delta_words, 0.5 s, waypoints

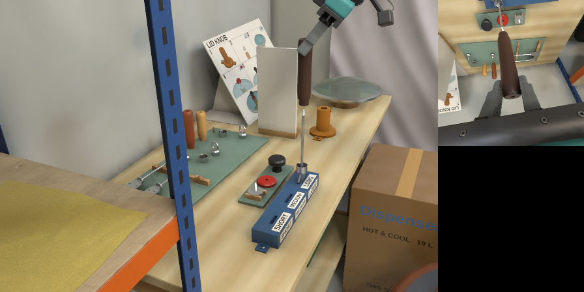R 163 201 847, -56 80 21, -36 0 -93, 28. Camera 545, -3 44 90, 100 6 0

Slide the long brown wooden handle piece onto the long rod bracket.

R right 1 down 98 tipaway 0 close 28
